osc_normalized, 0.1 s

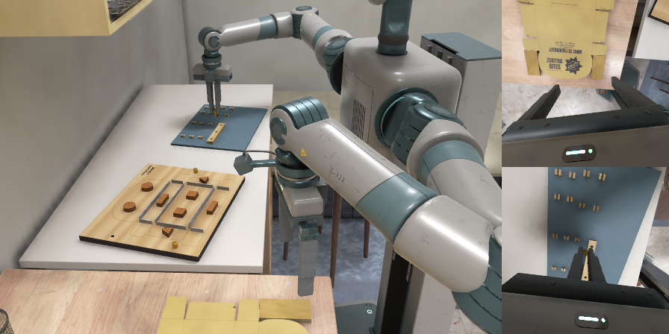R 410 -626 80, 1 0 -100, -93 37 0, 12. L 354 364 208, 0 0 -100, 0 -100 0, 128. Base. Camera 516 980 761, -12 -86 -50, -99 16 -3

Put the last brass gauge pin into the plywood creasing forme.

[0.068, 0.135, 0.019, 0.000, 0.000, 0.000, 1.00, 0.000, 0.000, 0.000, 0.000, 0.000, 0.000, -1.00, 0.000, 0.000, 0.000]
